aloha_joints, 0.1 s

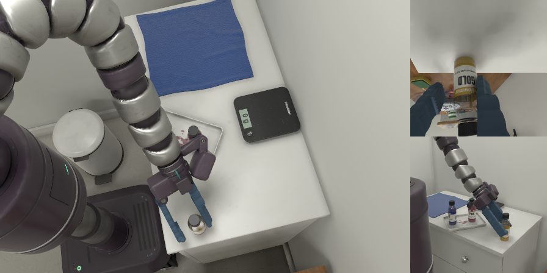R joints 3 20 -27 32 95 -4 21, 467 -179 58, 21 -63 -74, 95 31 0, 62. Torso joints 445. Camera 500 -338 1041, 2 37 -93, 97 -22 -7
[0.053, 0.343, -0.467, 0.554, 1.663, -0.078, 0.359, 0.53, 0.445]

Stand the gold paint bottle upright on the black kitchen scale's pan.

[0.062, 0.341, -0.474, 0.553, 1.660, -0.072, 0.364, 0.19, 0.446]
